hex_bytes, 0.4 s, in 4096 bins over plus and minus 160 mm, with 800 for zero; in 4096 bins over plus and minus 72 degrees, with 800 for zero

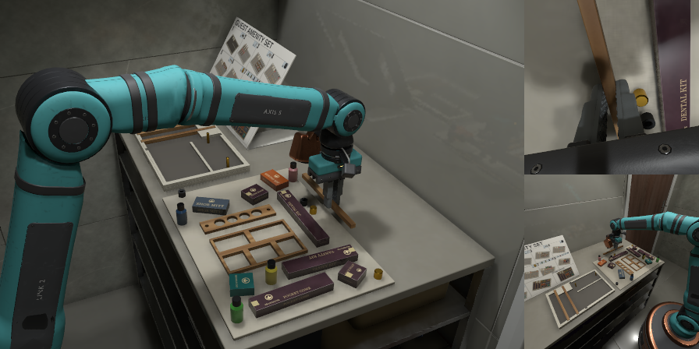R 164 688 980, 0 100 0, -91 0 -41, 11. Camera 744, 0 53 85, 100 -1 0

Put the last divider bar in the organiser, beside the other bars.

77D8574E680180082AFFF
